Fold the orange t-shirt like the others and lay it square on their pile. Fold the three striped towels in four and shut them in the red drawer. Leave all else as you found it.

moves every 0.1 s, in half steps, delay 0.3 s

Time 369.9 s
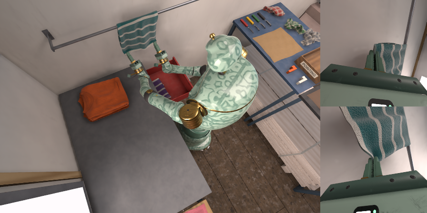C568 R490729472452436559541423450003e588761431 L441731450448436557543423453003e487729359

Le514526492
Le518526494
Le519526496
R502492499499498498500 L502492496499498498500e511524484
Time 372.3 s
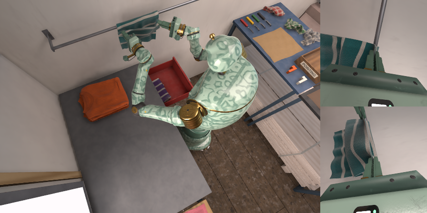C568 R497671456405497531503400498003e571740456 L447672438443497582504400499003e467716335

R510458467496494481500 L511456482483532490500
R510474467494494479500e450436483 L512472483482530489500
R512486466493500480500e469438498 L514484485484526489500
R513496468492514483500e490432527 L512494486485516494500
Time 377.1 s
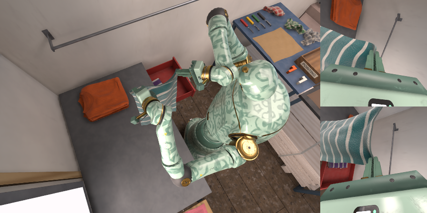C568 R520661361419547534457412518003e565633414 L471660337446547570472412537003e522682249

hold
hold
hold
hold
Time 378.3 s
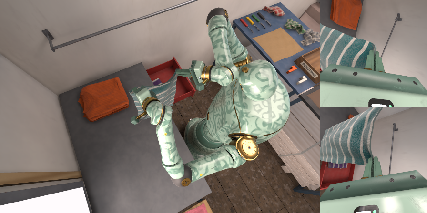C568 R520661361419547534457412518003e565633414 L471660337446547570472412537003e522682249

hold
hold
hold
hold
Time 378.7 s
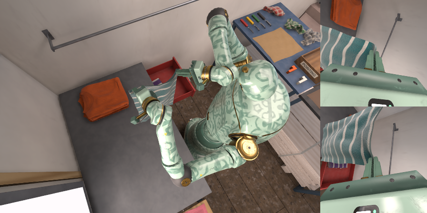C568 R520661361419547534457412518003e565633414 L471660337446547570472412537003e522682249

hold
hold
hold
hold
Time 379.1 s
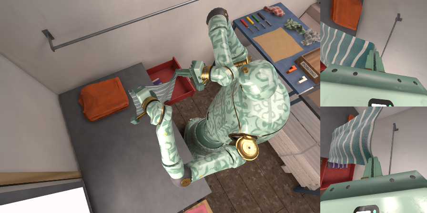C568 R520661361419547534457412518003e565633414 L471660337446547570472412537003e522682249

hold
hold
hold
hold
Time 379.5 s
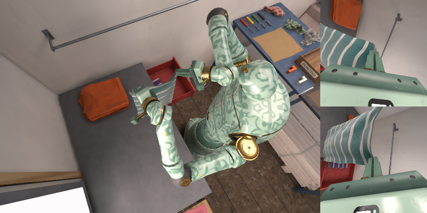C568 R520661361419547534457412518003e565633414 L471660337446547570472412537003e522682249

hold
hold
hold
hold
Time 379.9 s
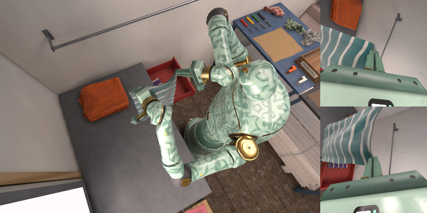C568 R520661361419547534457412518003e565633414 L471660337446547570472412537003e522682249

hold
hold
hold
hold
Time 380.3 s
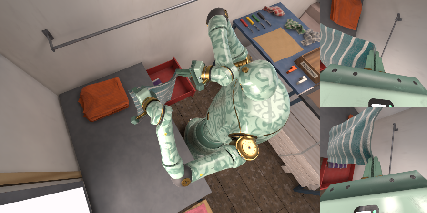C568 R520661361419547534457412518003e565633414 L471660337446547570472412537003e522682249

hold
hold
hold
hold
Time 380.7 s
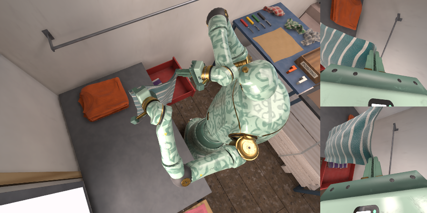C568 R520661361419547534457412518003e565633414 L471660337446547570472412537003e522682249

hold
hold
hold
hold
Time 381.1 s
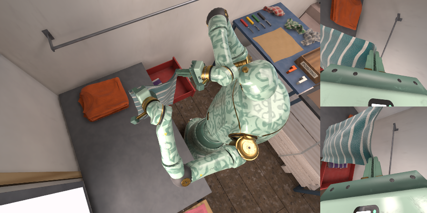C568 R520661361419547534457412518003e565633414 L471660337446547570472412537003e522682249

hold
hold
hold
hold
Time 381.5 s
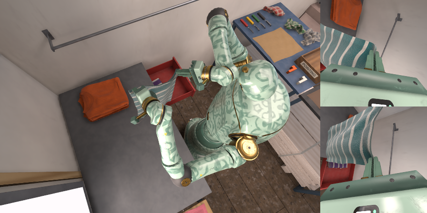C568 R520661361419547534457412518003e565633414 L471660337446547570472412537003e522682249

hold
hold
hold
hold
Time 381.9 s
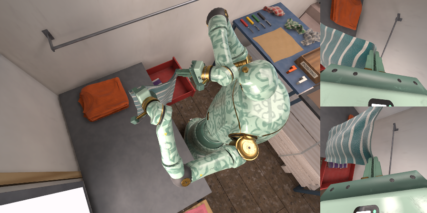C568 R520661361419547534457412518003e565633414 L471660337446547570472412537003e522682249

hold
hold
hold
hold
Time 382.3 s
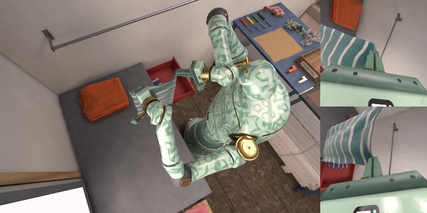C568 R520661361419547534457412518003e565633414 L471660337446547570472412537003e522682249

hold
hold
hold
hold
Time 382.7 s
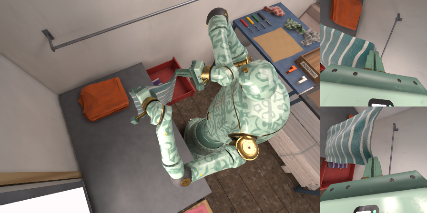C568 R520661361419547534457412518003e565633414 L471660337446547570472412537003e522682249

hold
hold
hold
hold
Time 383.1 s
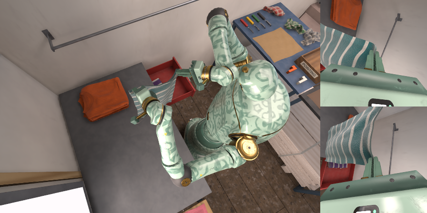C568 R520661361419547534457412518003e565633414 L471660337446547570472412537003e522682249

hold
hold
hold
hold
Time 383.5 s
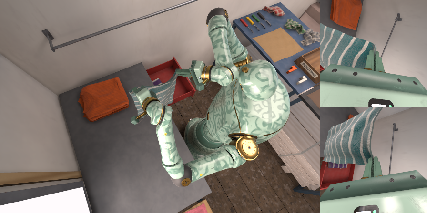C568 R520661361419547534457412518003e565633414 L471660337446547570472412537003e522682249

hold
R498526500499500496500e500500500 L496526503497500496500
R496552501497502492500e494506499 L491552506493500495500
R494562501496502490500 L491564506493500493500
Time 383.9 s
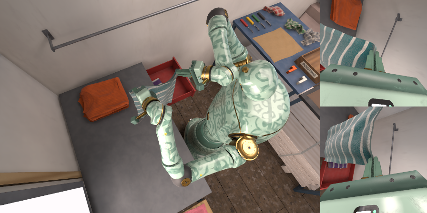C568 R520661361419547534457412518003e565633414 L471660337446547570472412537003e522682249

R496558501496502490500 L492560503493500493500
R498554498494502491500 L496556501491498493500
R499550496494504489500 L499550496491500493500
R505548491494506487500 L504548489488500492500
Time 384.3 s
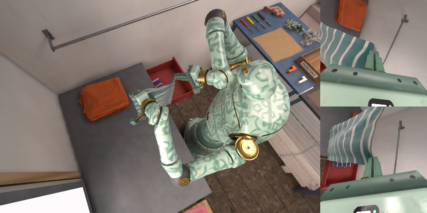C568 R519673361422552534452415520003e563635414 L469672338449553568468415542003e522687249

R509546482493506483500e481516481 L507546483486502488500
R515542469491508481500e481512469 L515542469484502487500
R521540458491510481500e485506458 L522540460482502487500
R525540455489510482500 L523538458482504487500
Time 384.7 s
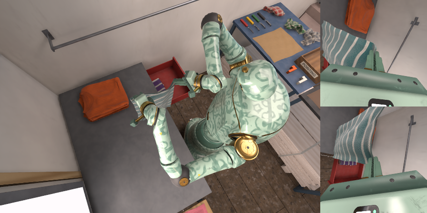C568 R519683359429561534445421526003e559638411 L470683336452561563463421549003e522689247

R523542458486510480500 L521540458482504487500
R520542460486512480500 L518540461482504487500
R520542460486512480500 L518540461479504485500
R519540458486512480500 L519540458479504485500
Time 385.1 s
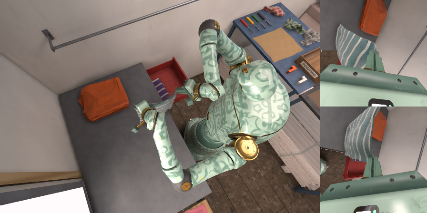C568 R524692350441573534437432537003e556640402 L474692328460573555457432559003e525689242

R519540458486512480500 L519540458480504487500
R520540460487512482500e479528473 L517540459482504487500
R520540460487512482500 L517540459481504485500
R520540460485512482500 L517540459479506485500
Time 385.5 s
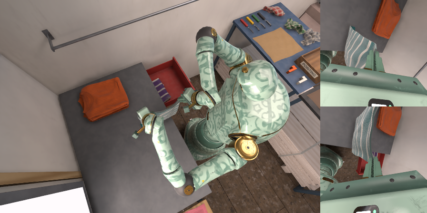C568 R527701341456584531432446549003e553644395 L477701319469584545453445569003e526688238

R518540462485512482500 L517538459480506487500
R518538462483514483500 L516538461480504487500
R518536462483514483500 L516536461480504487500
R516536463483514485500 L516536461480504489500
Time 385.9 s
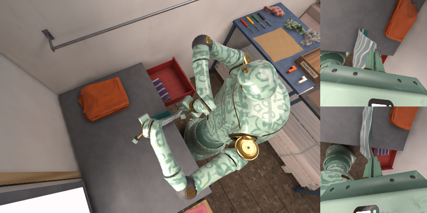C568 R531710332470592526431460560003e549650389 L481709310479592533451461578003e528687236

R516538463481514485500 L514536461480504489500
R516538463481514485500e481546493 L514536461480506487500
R516536463481514485500e481548497 L514536461480506487500
R516536463481514485500 L516536461480504489500
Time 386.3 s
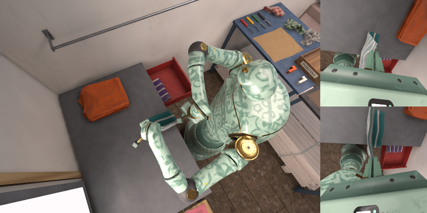C568 R534719324484597516434477572003e545657387 L484718301488597520451477584003e529687234

R518536462481514485500 L518536461480504489500
R518536462481512485500 L518536461478504488500
R518536462481510485500 L518536462478504488500
R518536462479510485500 L516536463478502488500
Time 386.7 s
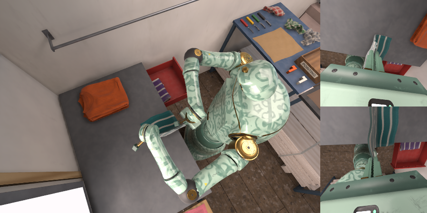C568 R538727316496600504440494580003e542667385 L487726293497600505453494588003e530688233

R520536462478510488500 L518536461478502488500
R520536462476510488500 L520536460476502488500
R520536462476508488500 L520536460476502490500
R518538462478508488500 L518536462476502490500
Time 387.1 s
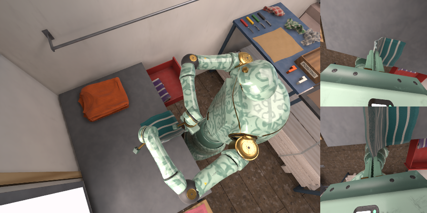C568 R541735308506599490447512584003e539678385 L490734284506599489455513588003e530688233

R518538461478508488500 L518536462478502488500
R520536460477508486500 L520536460478502488500
R518532464478508488500e503568508 L520534462478502490500
R511520480487506492500 L512520478485500492500
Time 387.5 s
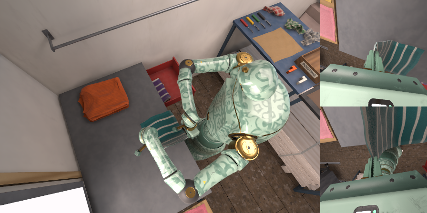C568 R545743299514595473454531583003e538690386 L494742276514595472458531585003e530689233

hold
R500500500498500500500 L500498500500500500500
hold
R502498500
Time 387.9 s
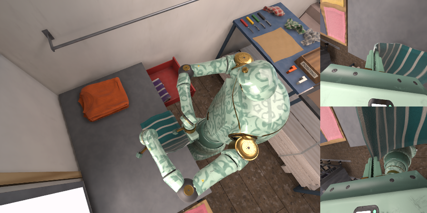C568 R547748294519591463460542582003e539699387 L497747271519590462460543581003e529690234

hold
hold
hold
hold
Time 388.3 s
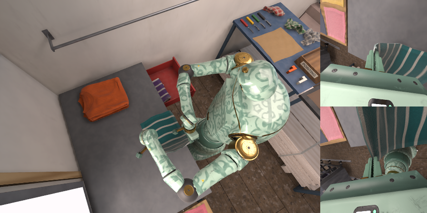C568 R547748294519591462460542581003e539700387 L497747271519591462460542581003e529690234

hold
hold
hold
hold
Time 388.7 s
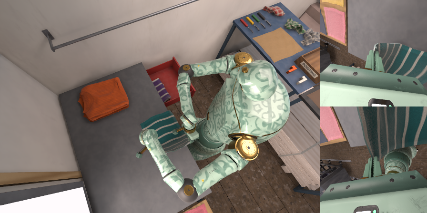C568 R547748294519591462460542581003e539700387 L497747271519591462460542581003e529690234

hold
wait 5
R493510519502502502500 L495508519502500502500
R486518537504502501500 L486518537505500503500
R483522545504500501500 L483522545505500503500
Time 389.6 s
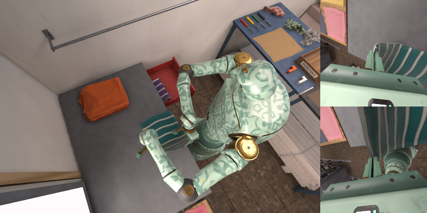C568 R547748294519591462460542581003e539700387 L497747271519591462460542581003e529690234

R483522545507500503500 L483522545505500503500
R483524541507500503500 L485524543505500503500
R482524539507500503500 L485526541507500505500
R483526541507500503500 L485528541507500505500
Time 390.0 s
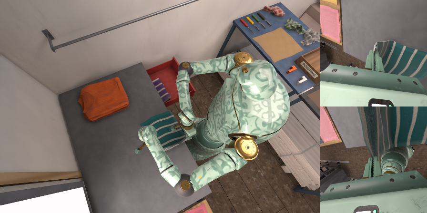C568 R544753303517592465460539583003e539701394 L493752279517592465459539583003e526693240

R485526541507500503500 L484526539505502505500
R486528539507500503500 L484528539505502507500
R486530539507500505500 L484530539505500507500
R484532537507500505500 L484530537505500507500
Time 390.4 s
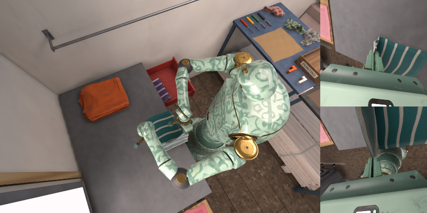C568 R540758312515594470459534585003e539702400 L489758288514594469459534584003e523698246

R484532537507500503500 L484532537507500507500
R484532537509500503500 L486534537507500505500
R484532537509502505500 L486532539505500505500
R484532537507502505500 L486532539505500507500
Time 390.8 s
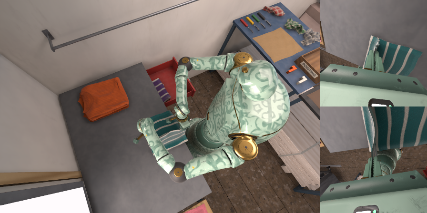C568 R537765320513596474458529586003e540704405 L486765296510596473457529586003e522704253

R486532539507500503500 L486532537505500507500
R486532537507500503500 L486532537507500507500
R484532537507500505500 L486532537507502507500
R484532537507500505500 L484530537505502507500
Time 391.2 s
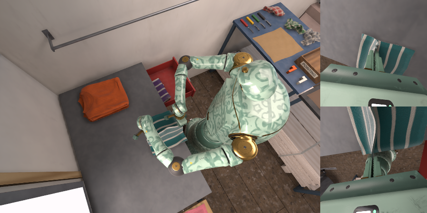C568 R533772328510597479458523588003e541707409 L483772305506597476456524587003e521710260

R484530539507500503500 L484530539505500507500
R484530539507500503500e511518518 L484530539508500509500
R484530539509500505500 L484530539508502509500
R484528539509500505500 L484528539508502509500
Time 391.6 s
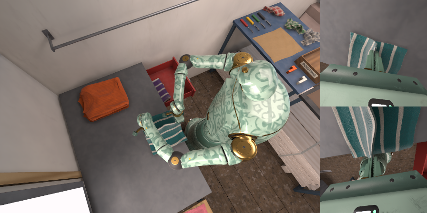C568 R530779336507598484457518588003e543709413 L479779313502598480456519588003e522714267

R484528539507500503500 L484528539508500509500
R482528539507500503500 L484528539508500509500
R482530539507500505500 L484528539508502509500
R482528539507500505500 L484528539508502509500
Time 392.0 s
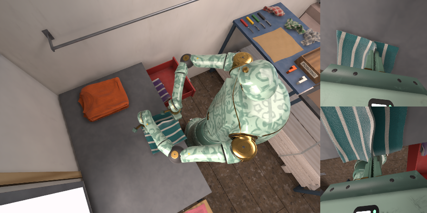C568 R526786345505599489457512589003e545712417 L475785321496599485455511589003e523718274

R484526539509500505500 L482526539508502509500
R482526539509500505500 L482526539508500509500
R482528539507500503500 L484528539508500509500
R482528539507500503500 L484528539508502509500
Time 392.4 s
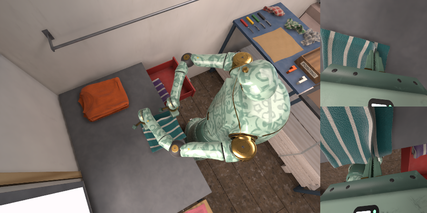C568 R523792354502600494456506590003e547714420 L472792330490599491456504590003e524721283

R484526537507500505500 L484524539508502509500
R491514522505500503500 L490512524
R497504509 L497502509503500504500
hold
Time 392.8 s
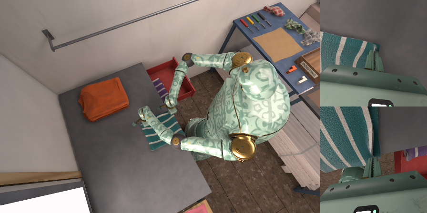C568 R519798362500600499456501590003e548717422 L468798338485599496457497590003e527723293

hold
L500500500
hold
hold
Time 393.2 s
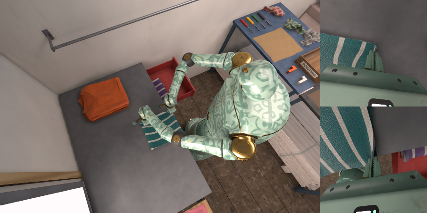C568 R518799363500600500456500590003e549717423 L467798339483599497457496590003e527723293

hold
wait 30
R504500497500500500513 L502500498500500500513
R503500495 L503500495
R503498495
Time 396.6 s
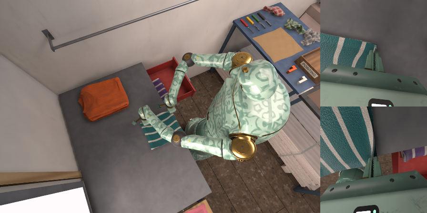C568 R518799363500600500456500590003e549717423 L467798339483599497457496590003e527723294

R502498498
hold
hold
hold
